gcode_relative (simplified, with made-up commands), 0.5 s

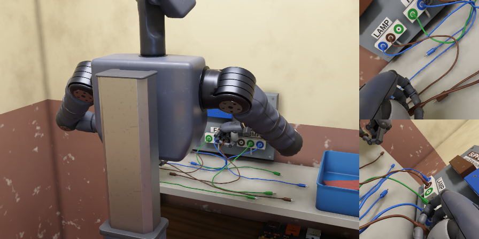R 606 -63 81, 19 32 -93, 7 94 34, 0, tips 19 37 105, 19 56 107, 6 45 62, -10 43 56, -22 42 51. L 398 128 48, 3 8 -100, -100 7 -3, 0, tips 18 -37 105, 19 -57 107, 7 -45 63, -10 -43 56, -22 -42 51. Base. Camera -971 -456 673, 90 34 -28, 35 -94 -2

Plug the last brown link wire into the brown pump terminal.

T1 G91 G1 X7.1 Y-7.2 Z7.9 A-0.3 B-3.3 C-1.1 S0.0
T1 M100 (thumb) -1.5 -0.6 0.3
